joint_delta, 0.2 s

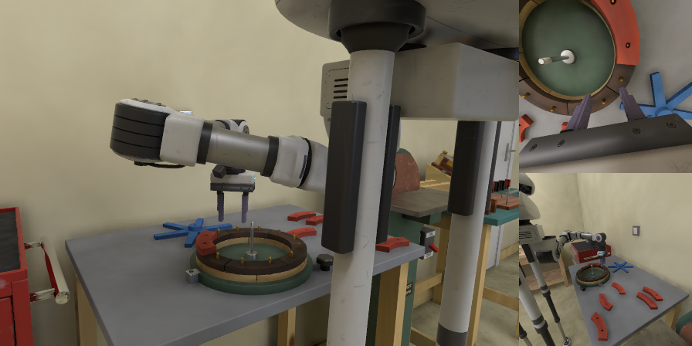R joints -69 100 85 129 79 88 -18, 609 25 96, -1 0 -100, 67 75 0, 50. Torso joints 644. Base. Camera -143 488 351, 80 -58 -15, -59 -81 3

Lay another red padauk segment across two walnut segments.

R606496507458505500506500 B500500500
